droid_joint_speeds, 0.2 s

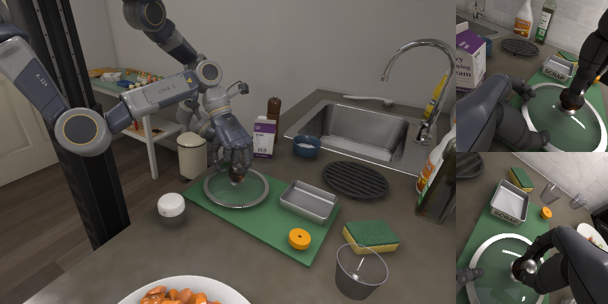R joints -17 49 -51 69 1 -95 76, 517 90 86, -1 0 -100, 96 -29 -1, 18, tips 17 29 125, 24 61 125, 7 63 125, -10 40 60, -21 40 55. L joints 82 44 -138 106 -42 -49 153, 463 142 37, 57 -55 -61, -74 -67 -8, 62, tips 19 -9 124, 23 -86 125, 9 -87 125, -10 -41 64, -21 -39 58. Torso joints 711. Base. Camera 806 -384 461, -48 71 -52, 82 57 2

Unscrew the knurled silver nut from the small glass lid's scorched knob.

[0.84, -0.24, -0.38, 0.64, 0.67, 1.04, -1.84, 0.97, 0.001, 0.014, -0.005, 0.000, -0.007, -0.001, -0.004, -0.010, -0.002, 0.001, 0.002, -0.007, -0.002, -0.001, -0.008, 0.00, 0.00, 0.00, -0.01, -0.01, 0.01, 0.01, 0.35, 0.000, 0.000, 0.000, 0.000, 0.000, 0.000, 0.000, 0.000, 0.000, 0.000, 0.000, 0.000, 0.000, 0.000, 0.000, 0.004, 0.000, 0.000, 0.00]
